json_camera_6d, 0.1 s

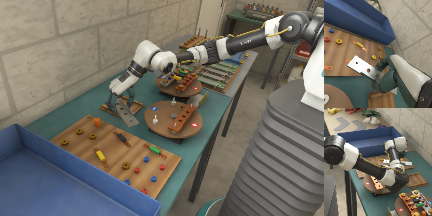R -148 2 882, -12 82 56, -83 23 -50, 34, tips 15 22 124, 23 71 125, 6 71 125, -10 42 56, -22 42 51. Base. Camera 598, 12 -82 -56
{"arm": {"position": [-0.148, 0.002, 0.882], "rotation": [0.541, 0.527, -0.655, -0.833, 0.229, -0.503], "gripper": 0.034, "thumb": [0.015, 0.022, 0.124], "index": [0.023, 0.071, 0.125], "middle": [0.006, 0.071, 0.125], "ring": [-0.010, 0.042, 0.056], "little": [-0.022, 0.042, 0.051]}, "base": [0.000, 0.000, 0.000]}

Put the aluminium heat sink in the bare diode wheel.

{"arm": {"position": [-0.142, 0.003, 0.868], "rotation": [0.714, 0.463, -0.525, -0.691, 0.343, -0.637], "gripper": 0.019, "thumb": [0.018, 0.052, 0.114], "index": [0.022, 0.056, 0.121], "middle": [0.006, 0.057, 0.120], "ring": [-0.011, 0.043, 0.056], "little": [-0.022, 0.042, 0.051]}, "base": [0.000, 0.000, 0.000]}
